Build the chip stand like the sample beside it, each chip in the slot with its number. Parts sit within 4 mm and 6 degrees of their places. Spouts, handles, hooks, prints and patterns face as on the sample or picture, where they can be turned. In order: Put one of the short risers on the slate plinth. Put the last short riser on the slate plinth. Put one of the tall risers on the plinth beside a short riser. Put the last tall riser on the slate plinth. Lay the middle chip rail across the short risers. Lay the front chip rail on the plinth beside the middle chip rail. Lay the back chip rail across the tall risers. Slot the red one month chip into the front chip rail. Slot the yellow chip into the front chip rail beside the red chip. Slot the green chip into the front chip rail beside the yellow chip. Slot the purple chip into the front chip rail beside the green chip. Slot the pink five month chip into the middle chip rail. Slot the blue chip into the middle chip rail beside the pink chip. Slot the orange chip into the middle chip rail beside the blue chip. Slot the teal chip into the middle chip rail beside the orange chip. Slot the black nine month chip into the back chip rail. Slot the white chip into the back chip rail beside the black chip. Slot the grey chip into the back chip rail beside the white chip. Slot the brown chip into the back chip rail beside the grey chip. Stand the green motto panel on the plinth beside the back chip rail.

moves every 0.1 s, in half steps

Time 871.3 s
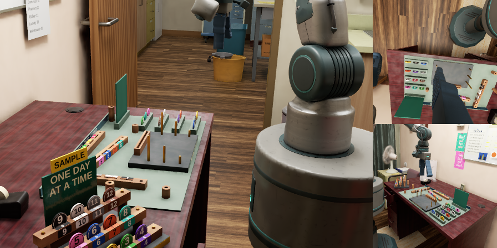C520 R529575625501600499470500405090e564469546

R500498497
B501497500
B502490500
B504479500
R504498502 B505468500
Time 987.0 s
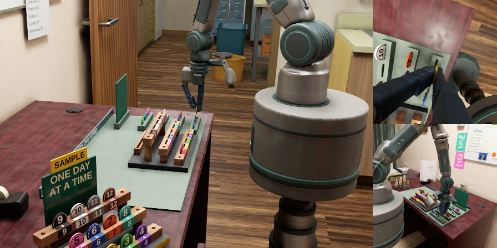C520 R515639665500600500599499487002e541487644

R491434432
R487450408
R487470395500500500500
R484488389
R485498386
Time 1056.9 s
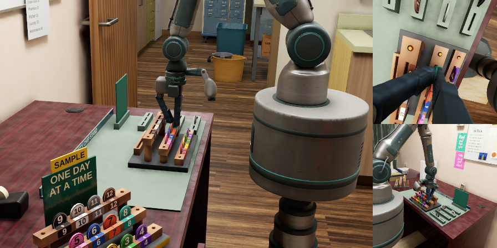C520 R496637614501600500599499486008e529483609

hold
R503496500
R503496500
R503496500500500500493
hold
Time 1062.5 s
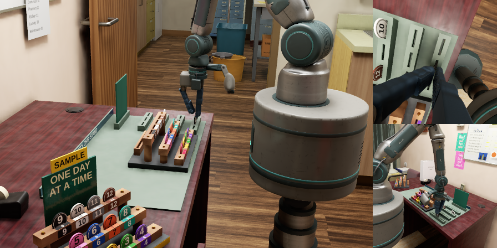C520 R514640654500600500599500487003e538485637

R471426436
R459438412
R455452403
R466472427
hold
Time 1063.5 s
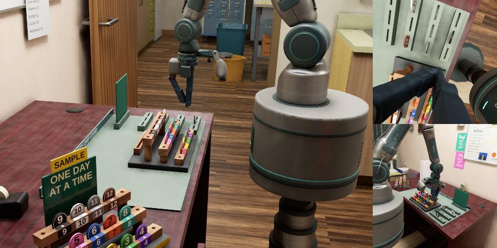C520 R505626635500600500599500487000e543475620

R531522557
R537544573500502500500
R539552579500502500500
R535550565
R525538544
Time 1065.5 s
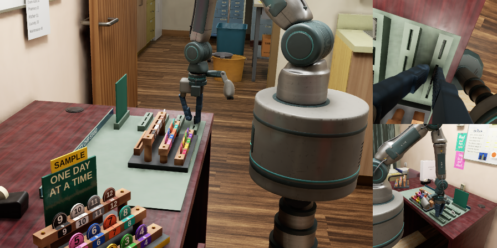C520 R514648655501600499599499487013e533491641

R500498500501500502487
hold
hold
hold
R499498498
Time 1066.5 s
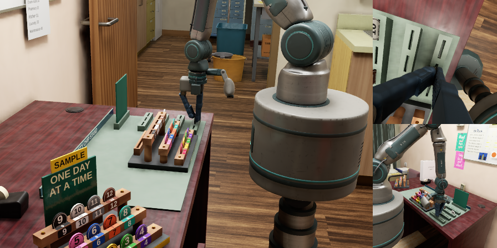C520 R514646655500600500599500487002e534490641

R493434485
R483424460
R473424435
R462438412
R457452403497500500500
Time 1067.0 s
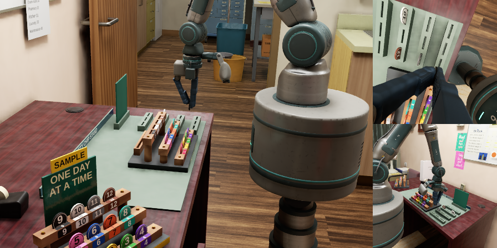C520 R507629641500600501599500486002e542478625

R452464397
R451470395
R453478394
R453482394
R451486393
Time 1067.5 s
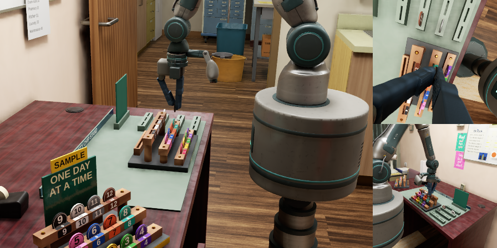C520 R495623615500600501599500486002e541475609

R451488393
R451492393
R453498394
R454504399
R458510410
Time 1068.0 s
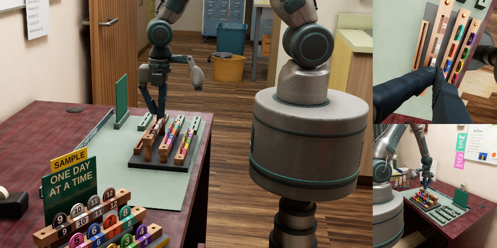C520 R483622589501600501599500486002e536478595

R471516436
R484520464
R494514487
hold
R500498500500500500500
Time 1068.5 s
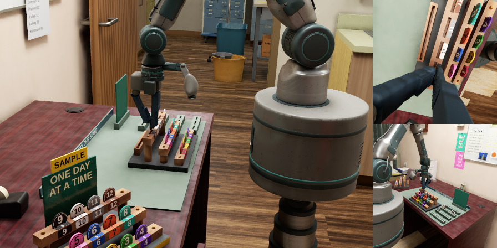C520 R479626582500600500599500486002e532481590

hold
hold
R503500503
R501504504
R501508504
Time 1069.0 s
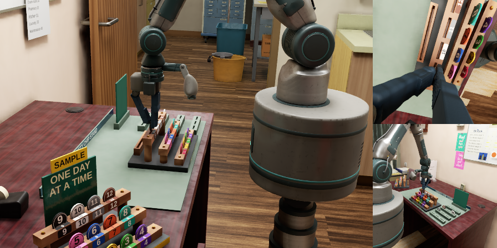C520 R479626582501600500599499486002e531482590

R501508504
R503508503
R504508502
R503510500500500500507
R501510502
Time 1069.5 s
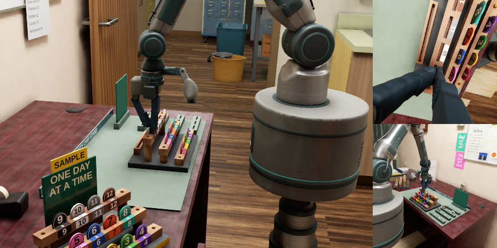C520 R479629582501600500599499486002e529483590

R501508502
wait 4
R501498502
hold
hold
hold
R503498500500500500510
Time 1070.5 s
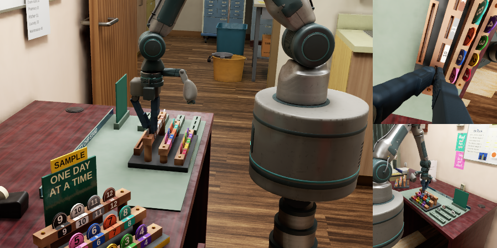C520 R479630582501600500599499486002e528484590

hold
R503500500
R506500501
R506498501
R506496501500500500492
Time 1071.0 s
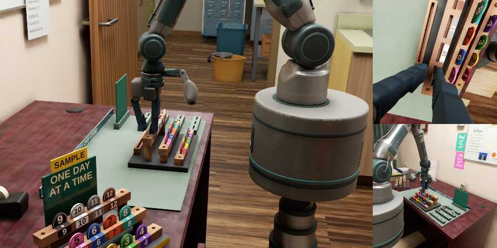C520 R479630582501600500599499486016e528484590

hold
hold
hold
hold
hold
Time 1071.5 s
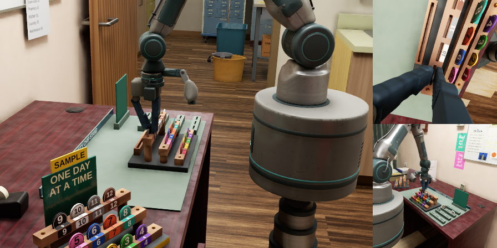C520 R480630582501600500599499486006e528484590

hold
hold
R503498503
hold
hold
R503496503
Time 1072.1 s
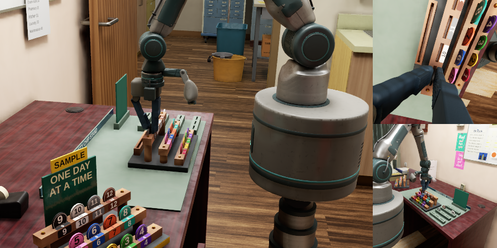C520 R480630583501600500599499486006e528484590

hold
hold
R503486500
R503470500
R503442503
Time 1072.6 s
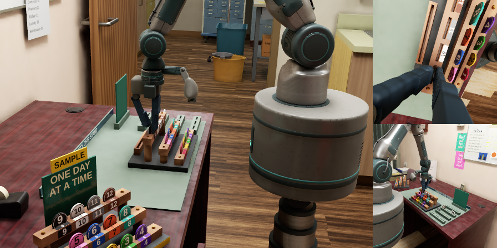C520 R480628583501600500599499486006e530482590

R505420509
R504408527
R506412549500500500507
R507436575
R507464595
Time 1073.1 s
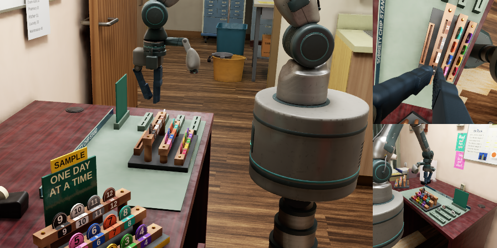C520 R480608592501600500599499487006e544473596

R509492606
R512510609
R512526609
R512534606
R511540605
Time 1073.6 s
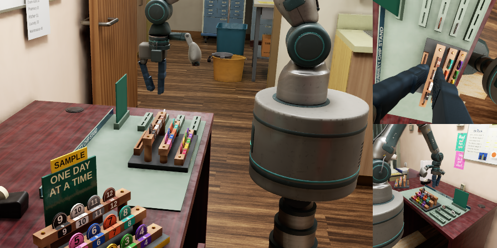C520 R482611618501600499599499487013e543474608

R509542603
R510546600
R510548600
R508550599
R508550599
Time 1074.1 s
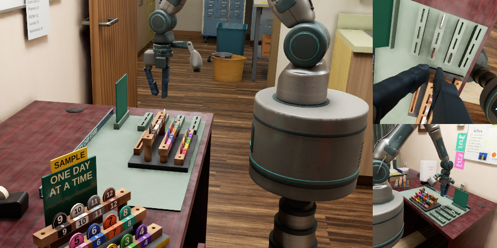C520 R484623644501600499599499487013e536481623

R508550599
R510552598
R509550591
R506546580
R504536556
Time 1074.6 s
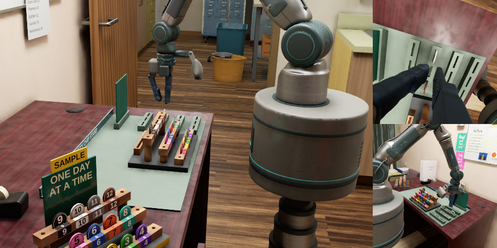C520 R486635667501600499599499486013e531492639

R504526530
R503512510
R501504502
hold
hold
hold
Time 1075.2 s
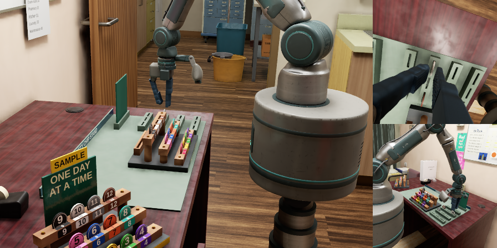C520 R486639672501600500599499486013e530495642

hold
hold
R499496496
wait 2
R502498496
hold
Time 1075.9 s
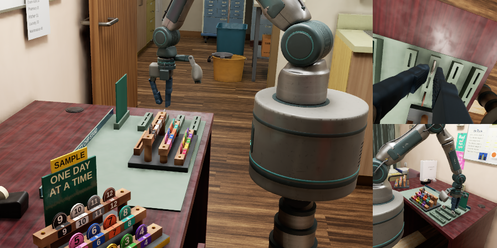C520 R486639671501600500599499486013e530495642

hold
R502506499
R502516499
R500530497
R499538498
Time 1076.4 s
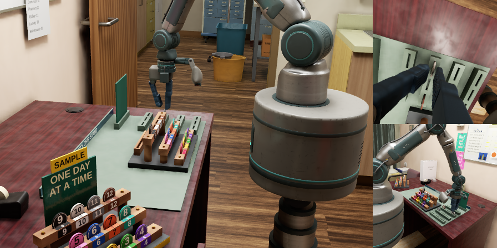C520 R486642671501600500599499486013e528497643

R499536498
R497524500
R500510497
hold
hold
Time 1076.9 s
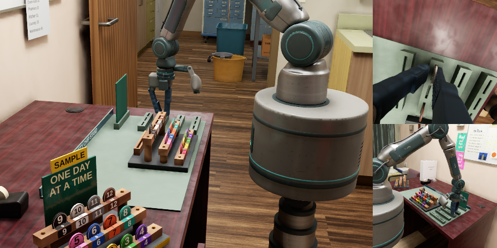C520 R486648671501600500599499486013e525501645

R502498499500500503487
hold
R502498499500500500500
hold
hold
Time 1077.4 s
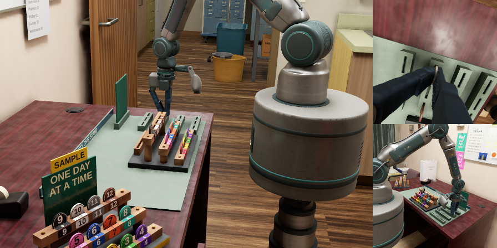C520 R486649671500600499599500486002e525501645

hold
R500486497
R500474497
R501452494
R501436489
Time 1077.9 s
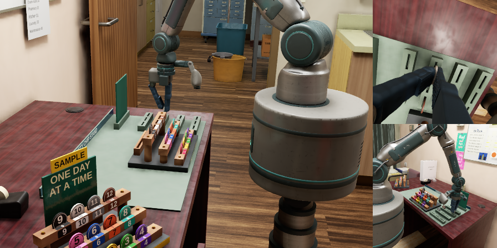C520 R486642671500600500599500486002e527498643

R499420467
R499416442
R496426416
R496444400
R494464391
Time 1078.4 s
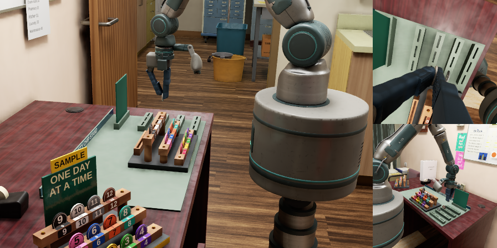C520 R484625653500600500599500486002e535484629

R495474386
R493482384
R495488383
R495494383
R493498384
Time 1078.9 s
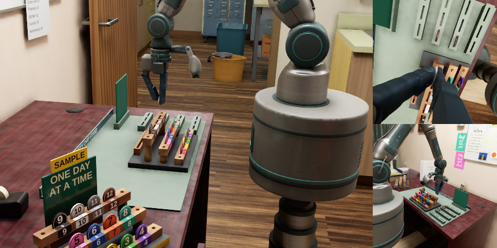C520 R483622624501600501599500486002e536479613

R493502384
R493504384
R494506389
R496510400
R498512427
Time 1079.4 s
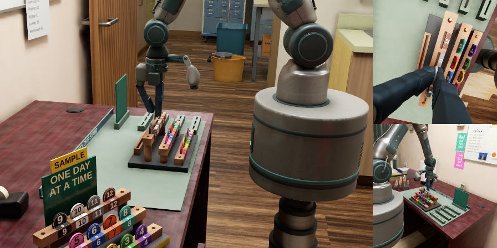C520 R481624597501600501599500486002e534479599

R497514456
R500508482
hold
hold
R501498502
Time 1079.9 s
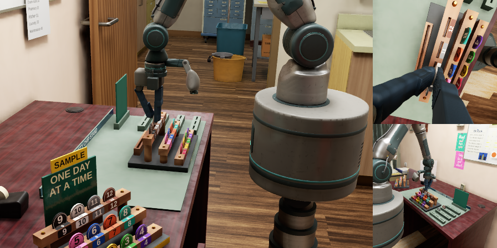C520 R481625593500600500599500486002e532480596

hold
hold
hold
R503498503
hold
R503498503
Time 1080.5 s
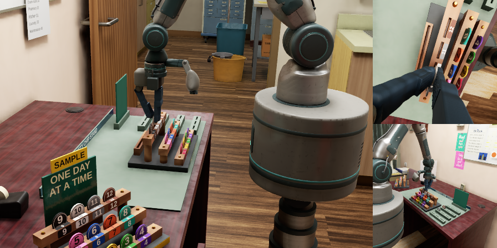C520 R481626593501600500599499486002e532481596

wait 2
R501500502
R503504503
R503508503
R501508502
R501508502
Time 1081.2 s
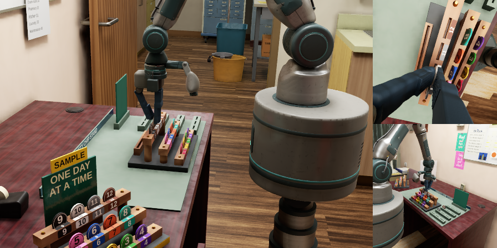C520 R481627594501600500599499486002e531482596

R501508502
R503510500500500500507
R503510500
R503506500
R501502502
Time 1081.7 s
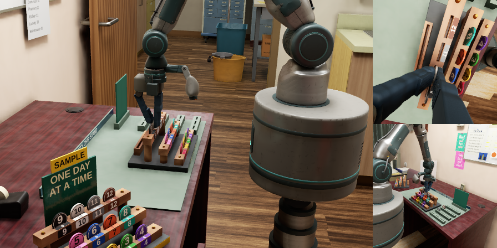C520 R481630594501600500599499486002e529483596

hold
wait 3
R503498500500500500510
hold
hold
R506498501500500500505
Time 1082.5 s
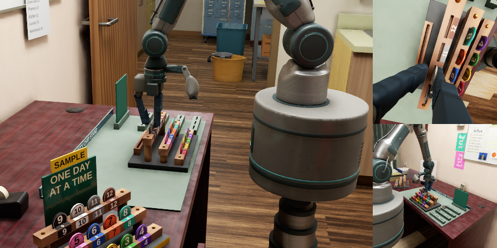C520 R481630594501600500599499486016e529483596

hold
hold
hold
R503498500
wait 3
R503484500
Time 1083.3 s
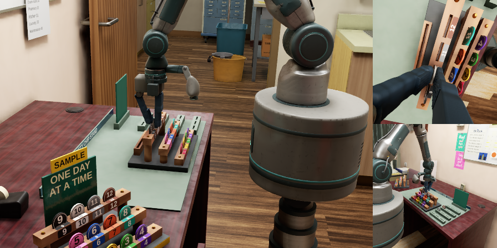C520 R481630593501600500599499486006e529483596

R503464500
R503434503
R505412509498500501507
R509404524
R516414541500500500500
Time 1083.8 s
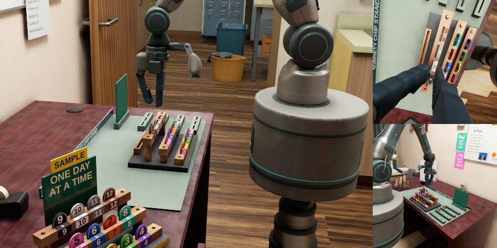C520 R482612596500600499599500486013e541475598

R523450564
R530490584
R533528594
R531550596
R533564592
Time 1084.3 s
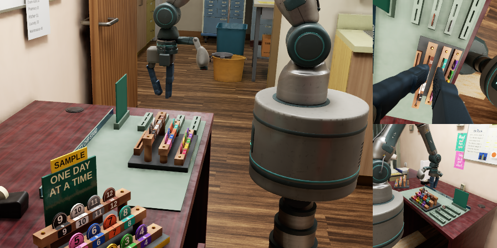C520 R489615617501600499599499487013e545472607

R531570588
R531574586
R528574585
R527572581
R527564574
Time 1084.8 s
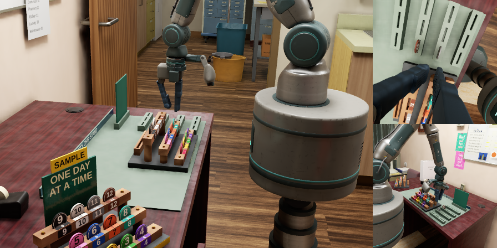C520 R496633639501600499599499487013e535481622

R520548553
R512532534
R504516515
hold
R502498499
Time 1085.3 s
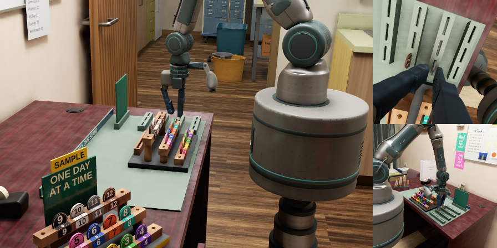C520 R498639645501600499599499487013e532487629

hold
hold
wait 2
R500498497
hold
hold
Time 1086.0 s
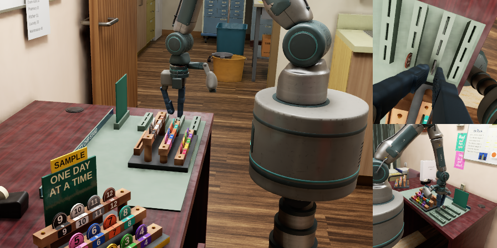C520 R498639645501600499599499487013e531487629

hold
R502506499
R502516499501500502500
R502530499
R502538499
R499536498
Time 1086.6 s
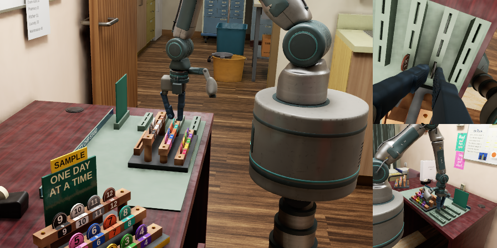C520 R498645645500600500599500487013e528491631

R497524500
R499510498
hold
R502498499
R500498500500498500487
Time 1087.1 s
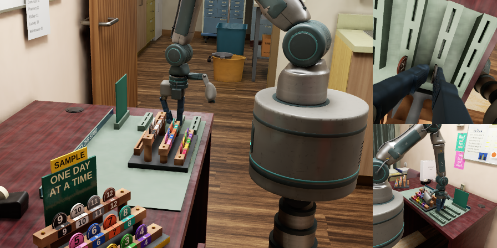C520 R498648645500600500599500487013e525493632

hold
R502498499500500500500
hold
hold
hold
R502486499
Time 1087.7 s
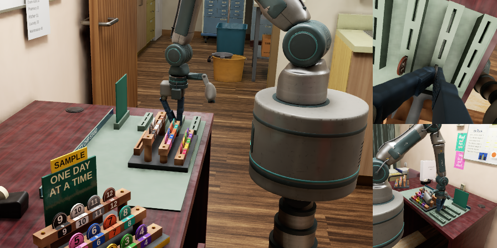C520 R497648645500600500599500487002e525493632

R502472499
R502450496
R498434488
R490418469
R481414445
